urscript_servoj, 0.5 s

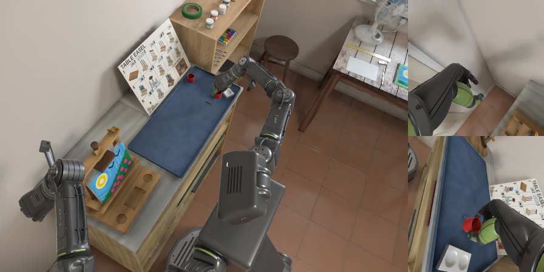R joints 69 87 -82 55 137 -71 -109, 390 -636 80, 23 -13 -97, 50 87 0, 21, tips 15 22 124, 15 72 125, 7 44 66, -10 41 58, -21 39 53. L joints 137 38 -116 90 86 -98 110, 536 275 379, 19 -9 -98, -42 -91 0, 15, tips 15 -26 125, 15 -68 126, 6 -44 74, -10 -41 66, -21 -39 60. Torso joints 422. Base. Camera 49 358 1276, 19 -51 -84, -87 -49 10
servoj([1.2027, 1.5243, -1.4365, 0.9680, 2.3964, -1.2340, -1.9062]) # right
rq_move(200) # right
set_thumb([0.015, 0.022, 0.124]) # right
set_index([0.015, 0.072, 0.125]) # right
set_middle([0.007, 0.044, 0.066]) # right
set_ring([-0.010, 0.041, 0.058]) # right
set_little([-0.021, 0.039, 0.053]) # right
servoj([2.3862, 0.6705, -2.0163, 1.5789, 1.4982, -1.7075, 1.9158]) # left
rq_move(214) # left
set_thumb([0.015, -0.026, 0.125]) # left
set_index([0.015, -0.068, 0.126]) # left
set_middle([0.006, -0.044, 0.074]) # left
set_ring([-0.010, -0.041, 0.066]) # left
set_little([-0.021, -0.039, 0.060]) # left
set_torso([0.422])
set_base([0.000, 0.000, 0.0000])

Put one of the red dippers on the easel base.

servoj([1.2023, 1.5160, -1.4274, 1.0258, 2.3650, -1.2276, -1.8772]) # right
rq_move(239) # right
set_thumb([0.015, 0.033, 0.122]) # right
set_index([0.016, 0.060, 0.123]) # right
set_middle([0.007, 0.045, 0.063]) # right
set_ring([-0.010, 0.043, 0.056]) # right
set_little([-0.021, 0.040, 0.052]) # right
rq_move(215) # left
set_base([0.000, 0.000, 0.0002])
